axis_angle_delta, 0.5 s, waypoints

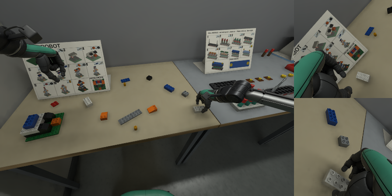R 503 -304 34, 0 1 -100, 99 11 0, 27, tips 15 17 125, 15 76 125, 6 44 75, -10 40 67, -22 39 60. L 495 315 244, 1 0 -100, -100 9 -1, 11, tips 15 -28 124, 15 -65 125, 7 -43 74, -10 -40 66, -21 -39 60. Base. Head -2 40. Camera 123 -3 486, 71 -3 -71, -4 -100 0

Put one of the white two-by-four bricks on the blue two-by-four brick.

right position: 0.0 -0.1 -1.6; rotation: 1.00 -0.05 -0.05 0.2; gripper: 2.8; thumb: 0.0 0.0 0.0; index: 0.0 0.1 0.0; middle: -0.1 0.0 -0.1; ring: 0.0 0.0 0.0; little: 0.0 0.0 0.0
left position: 0.0 0.0 0.0; gripper: 1.1; index: 0.0 0.0 0.0; middle: -0.1 0.0 0.0; ring: 0.0 0.0 0.0; little: -0.1 0.0 -0.1
base: 0.0 0.0 0.0
